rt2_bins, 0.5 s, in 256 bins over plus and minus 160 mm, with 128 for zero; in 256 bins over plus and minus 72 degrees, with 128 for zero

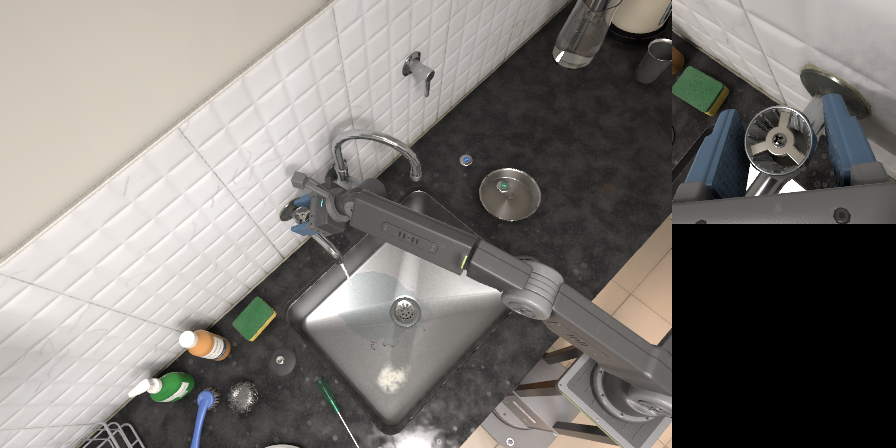R 691 243 1090, 60 56 -57, 68 -73 0, 52. Camera 290 356 1914, 37 -17 -91, -67 -73 -14

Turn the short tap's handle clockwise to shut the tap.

0 128 128 128 128 128 128 156
